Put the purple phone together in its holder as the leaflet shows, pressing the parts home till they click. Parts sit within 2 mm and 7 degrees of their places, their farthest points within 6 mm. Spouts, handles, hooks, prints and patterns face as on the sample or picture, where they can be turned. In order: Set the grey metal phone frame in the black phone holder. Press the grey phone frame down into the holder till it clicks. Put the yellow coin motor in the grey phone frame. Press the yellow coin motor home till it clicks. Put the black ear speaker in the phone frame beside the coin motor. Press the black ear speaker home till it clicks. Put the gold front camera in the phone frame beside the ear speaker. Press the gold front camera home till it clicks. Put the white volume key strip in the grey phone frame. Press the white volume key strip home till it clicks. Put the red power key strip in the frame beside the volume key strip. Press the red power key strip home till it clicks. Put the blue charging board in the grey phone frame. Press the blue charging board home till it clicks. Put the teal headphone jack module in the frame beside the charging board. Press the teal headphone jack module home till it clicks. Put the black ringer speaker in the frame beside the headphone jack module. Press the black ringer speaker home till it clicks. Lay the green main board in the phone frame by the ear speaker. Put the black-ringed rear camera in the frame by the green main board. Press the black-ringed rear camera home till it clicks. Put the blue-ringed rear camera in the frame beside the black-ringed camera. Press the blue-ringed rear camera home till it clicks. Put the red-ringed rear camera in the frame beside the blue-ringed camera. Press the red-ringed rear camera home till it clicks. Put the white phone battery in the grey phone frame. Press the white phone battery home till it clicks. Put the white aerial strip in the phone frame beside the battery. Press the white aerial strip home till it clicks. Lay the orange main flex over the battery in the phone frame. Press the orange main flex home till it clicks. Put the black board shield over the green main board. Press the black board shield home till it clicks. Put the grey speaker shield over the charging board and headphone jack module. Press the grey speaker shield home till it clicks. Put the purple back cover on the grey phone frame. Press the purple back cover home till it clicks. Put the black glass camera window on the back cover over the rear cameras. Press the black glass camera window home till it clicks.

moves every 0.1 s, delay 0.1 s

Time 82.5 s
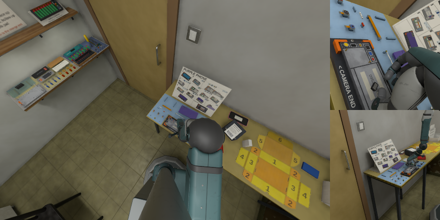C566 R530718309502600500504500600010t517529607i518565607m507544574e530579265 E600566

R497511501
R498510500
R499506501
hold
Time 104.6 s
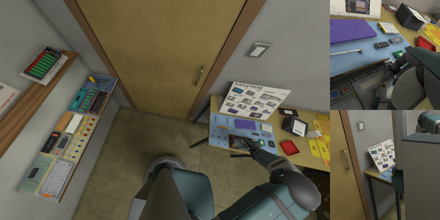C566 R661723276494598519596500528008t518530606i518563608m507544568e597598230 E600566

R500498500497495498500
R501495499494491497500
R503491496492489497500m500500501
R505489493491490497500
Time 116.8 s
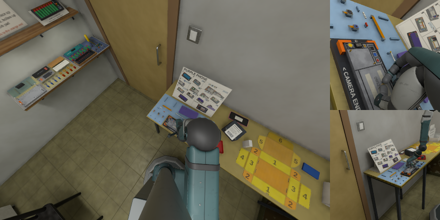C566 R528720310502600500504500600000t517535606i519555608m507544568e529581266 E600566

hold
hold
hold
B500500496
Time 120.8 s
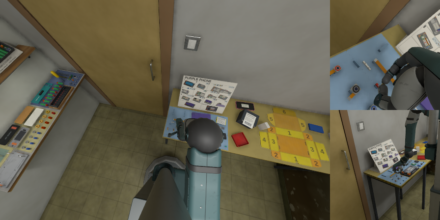C566 R529718310502600500504500600000t518535606i519555608m507544566e530578265 E600566

R524501484500508501500
R527502481500509501500
R527502482501508501500t500503499i501497498
R525503484500508501500
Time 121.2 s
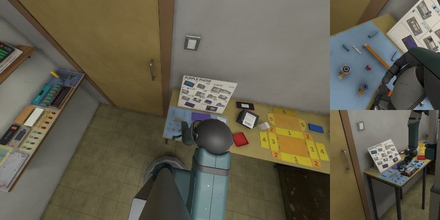C566 R539718303500600500515500599000t518535606i519555608m507544566e536578264 E600566

R520505487500506501500
R515505490500504500500
R508503494
R503501498500501500500
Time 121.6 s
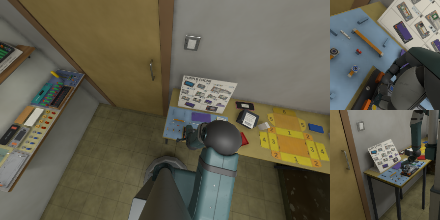C566 R546720298499600500523500597000t518535606i519554607m507544566e542579263 E600566

hold
hold
R501502502
R501505503
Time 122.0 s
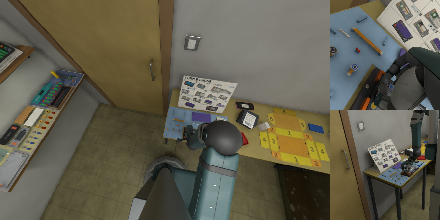C566 R547720298499600500524500597000t518535606i519554607m507544566e543580263 E600566

R501506502
R501505500t500502499i500498499
R500502500t500501500i500499500
Rt500499500i500501500
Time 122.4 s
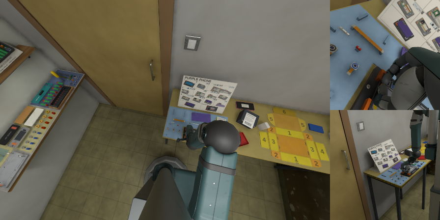C566 R547722299499600500524500597000t518535606i519554607m507544566e543582264 E600566

Rt500496501i500503500
Rt500495502i500504500
Rt500496501
Rt500497500i500502500
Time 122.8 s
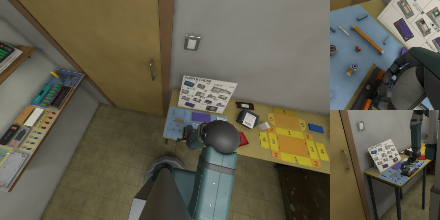C566 R547722299499600500524500597003t517533606i519558607m507544566e543582264 E600566

hold
Rt500498500
R500498500
R501496501501500499500
R507495505504499498500t500501500i499502500m500500502
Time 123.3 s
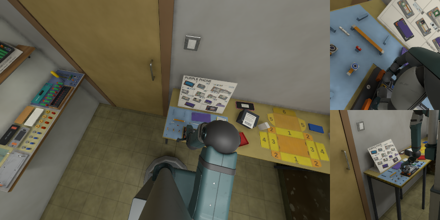C566 R547722299499600500524500597006t517530606i519559607m507544566e543582264 E600566

R511496509506499496500t500502500m500500505
R509498507t500502500m500500506
R504499503502500499500
hold
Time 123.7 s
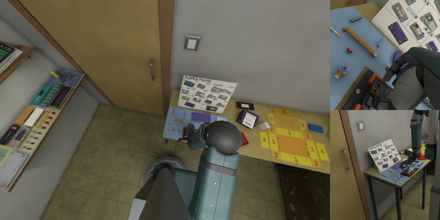C566 R550721302503600506523494597005t517532606i518561607m507544571e544582264 E600566

Rm500500502
R499500499
R496500497498500501500
R493499494497500502500
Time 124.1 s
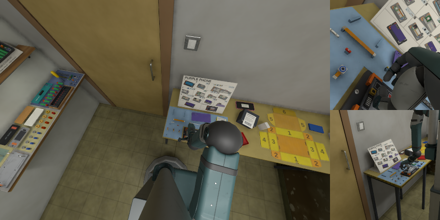C566 R550721302503600507523493597005t517532606i518561607m507544574e544582264 E600566

R492502493496500502500
R493505494496501502500
R496506496
R498504498499501501500
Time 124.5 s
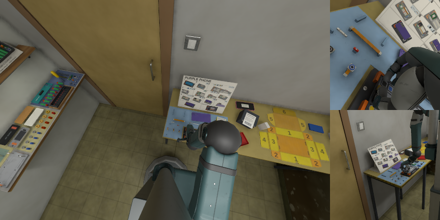C566 R547722300500600501523499597005t517532606i518561607m507544574e543581264 E600566

hold
hold
hold
Rt500504501i500495501
hold
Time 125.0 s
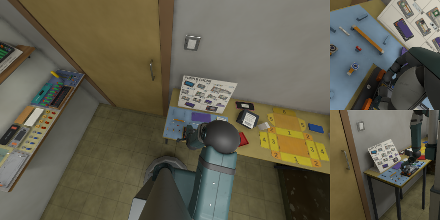C566 R547722299499600501524500597004t517533606i518561608m507544574e543582264 E600566

Ri501495500
R501501501t501503500i501494499
Rt501500500i501495499
Rt501499499i500498499m500500499
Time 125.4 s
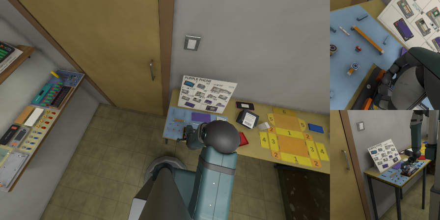C566 R547722299499600500524500597000t517535607i519555608m507544574e543582264 E600566

Rt500501498i500499498m500500497
Rt500503498i500497498
R500501500500502501500t500503499m500500497
R501500500501505503500m500500497
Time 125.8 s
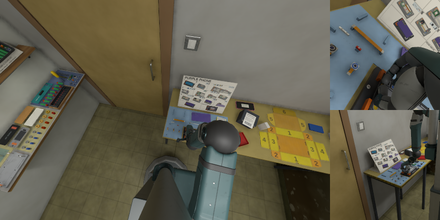C566 R547722299499600501524500597000t517535606i519554608m507544571e543582264 E600566

R501500500501506504500m500500497
Rm500500497
R500501500t500502499i500498499m500500499
Rt500500499i500501500m500500502
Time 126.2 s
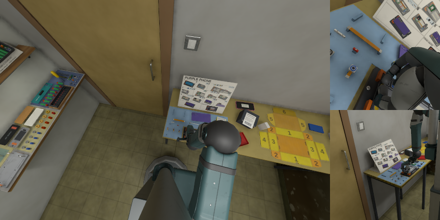C566 R547722299495600501530500595000t517535606i519554608m507544568e543582264 E600566

Rt500498500i500502500
Rt500495500i499504500
Ri499504500
hold
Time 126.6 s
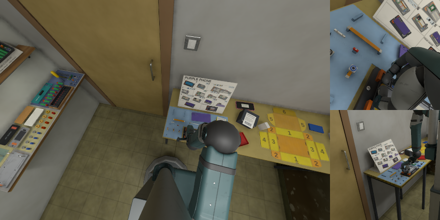C566 R547723299495600502530500595003t517532605i518557608m507544570e543582264 E600566

Rt500498501
Rt500498501
R500499500
R500497499
R503495503502498498500t500499501i500501500
R509495509504494493500t500503500i500503500m500500502
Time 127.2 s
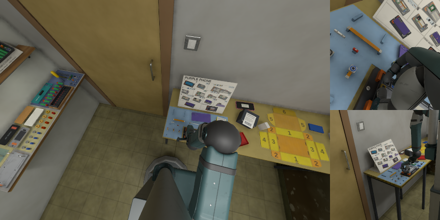C566 R547722299495600501530500595007t517529606i518559608m507544570e543582264 E600566

R510496509505493492500i500502500
R506498505m499500503
hold
R500500500m500500502
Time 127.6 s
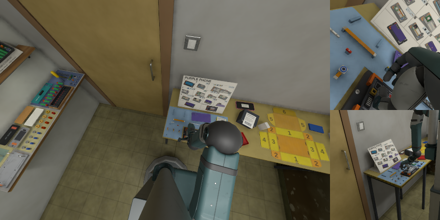C566 R550720302503600507523493597005t517532606i518561608m507544572e544582264 E600566

hold
R497501500m500500501
R492502501500499501500
R492504501
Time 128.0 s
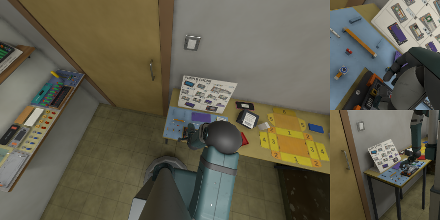C566 R549721302503600507523493597005t517532606i518561608m506544574e544582264 E600566

R495506500500500501500
R499507499
R500508499t501499501
R500508499
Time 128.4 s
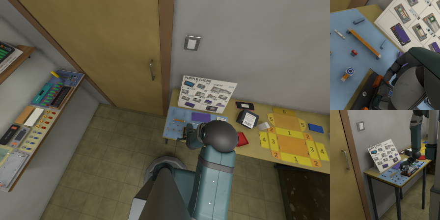C566 R548723303502600507522493597003t517534604i518561608m506543574e543584265 E600566

Rt501498504
hold
Rt501497505
Rt502496506
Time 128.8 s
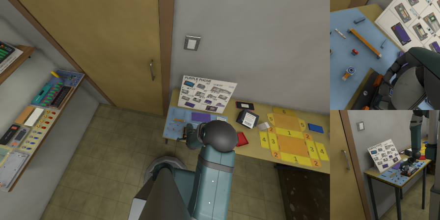C566 R548723303502600507522493597002t517535604i518561608m506543574e543584265 E600566

R501501502499500500500
R501493505497500501500t502495506
R502488509496500501500
R503487513496500501500t501499501
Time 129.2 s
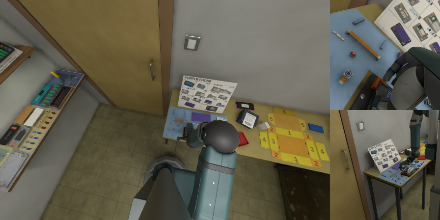C566 R548721304501600503522497597006t518531609i518561608m506543574e543582264 E600566

R503490511t499501498
R502496506499500500500t499502497
R501499502
hold
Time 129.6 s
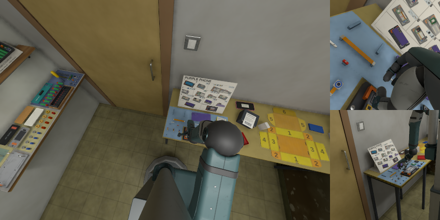C566 R549718307500600500522500597006t518532607i518561608m506543574e542578263 E600566

hold
B503500500
B511500500
B517500500
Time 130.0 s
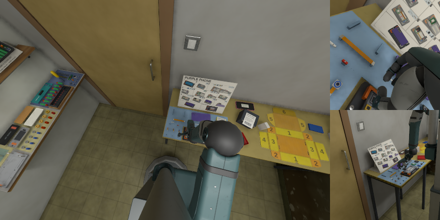C566 R549717307500600500522500597005t518532607i518561608m506543574e543578263 E600566

B515500500
B506500505
B500500518
R497500500 B499500534
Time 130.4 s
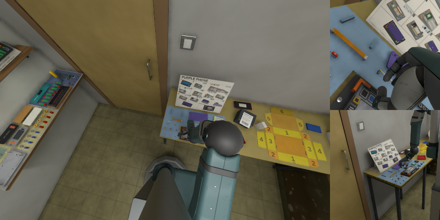C566 R548718308500600500522500597005t518532607i518561608m506543574e542578263 E600566

B500500539
B500500530
hold
hold
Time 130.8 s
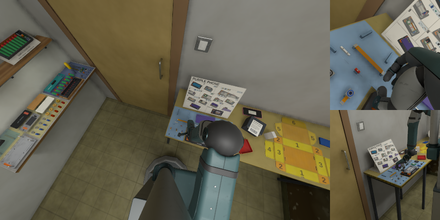C566 R549718307500600500522500597005t518532607i518561608m506543574e543578263 E600566

hold
hold
hold
R491501506499498500500
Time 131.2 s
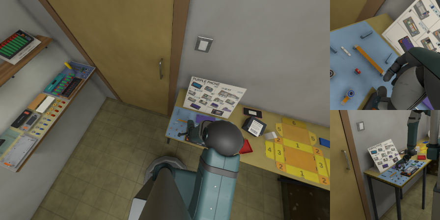C566 R549718307500600500522500597005t518532607i518561608m506543574e542578263 E600566

R482502513499495500500
R474504520498493500500
R469505523498492500500
R469506522498492500500
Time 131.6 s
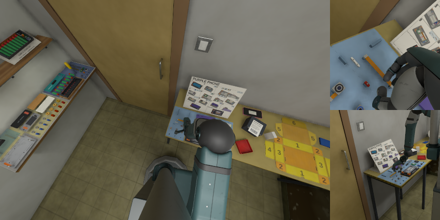C566 R541719314500600498515502599005t518532607i518561608m506543574e538580264 E600566

R473507519498493500500
R479507515498495500500
R484507510499496500500
R491505505
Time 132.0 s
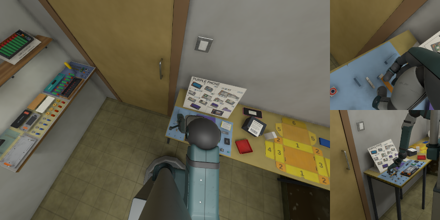C566 R530722321501600495505505600005t518532607i518561608m506543574e531584267 E600566

hold
R499500500
hold
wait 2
R498503500
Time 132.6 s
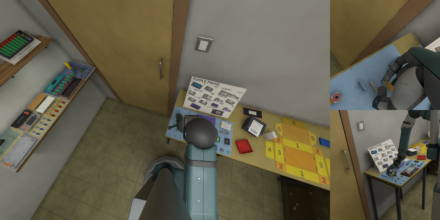C566 R529723322501600495504505600005t518532607i518561608m506543574e530585267 E600566

R496507500
R495510500500500501500
R496511500
R498509499
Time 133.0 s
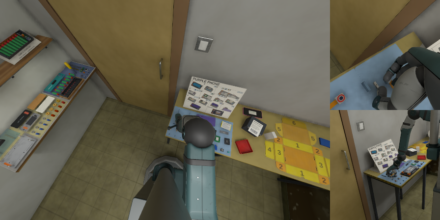C566 R528726322500600495504505600005t518532607i518561608m506543574e529588268 E600566

R499506499
hold
R500501500
Rt500504500i500495500
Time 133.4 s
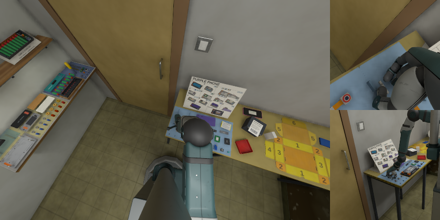C566 R527728322500600495504505600005t518532607i518561608m506543574e528590269 E600566

hold
Rt500504500i501495500
Ri501495500
Rt500502500i501495500
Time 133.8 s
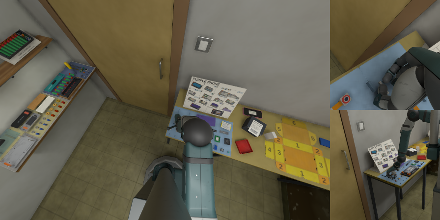C566 R527728322500600495504505600000t518536607i519556608m506543574e528590269 E600566

Rt500502500i500495500
Rt500503500
Rt500500499i499500500
Rt500502498i500498499m500500499
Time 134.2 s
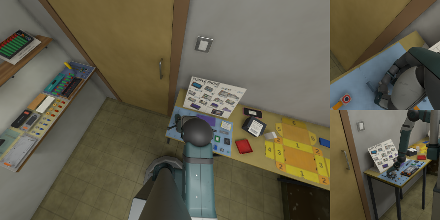C566 R527728322500600495504505600000t518537607i519553608m506543574e528590269 E600566

Rm500500497
Rt500503499i500497499
Rm500500497
Rm500500497
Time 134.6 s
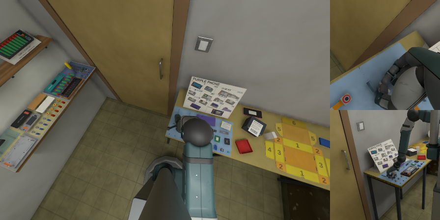C566 R527728322500600495504505600000t518537607i519553608m506544571e528590269 E600566

Rm500500497
Ri501497498m500500497
R500498499
R500493499
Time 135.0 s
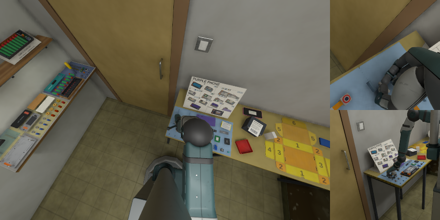C566 R527728322500600495504505600000t518538607i519552608m506544568e528590269 E600566

R500485498
R499478496500501501500
R497478491
R496481488
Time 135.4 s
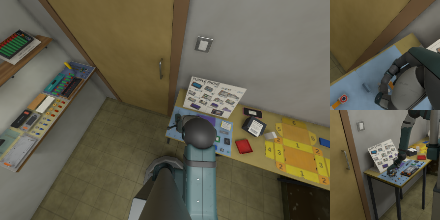C566 R527721321499600495505505600000t518537607i520552607m506544567e528585267 E600566

R497489492
hold
R500500500
hold
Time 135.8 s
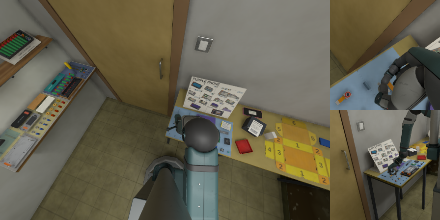C566 R526718318499600495505505600000t518537607i520552607m506544567e528579265 E600566

B500500499
Rt501504498i500498500m500501499 B500500490
B500500474
R501500500 B500500461
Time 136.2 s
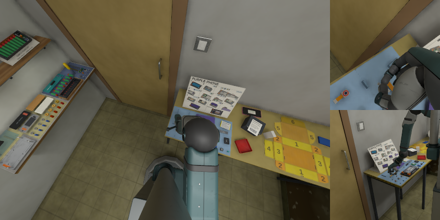C566 R526718318499600495505505600000t518537607i520552607m506544567e528579265 E600566

B500500462
B500500477
B504500493
B512500501
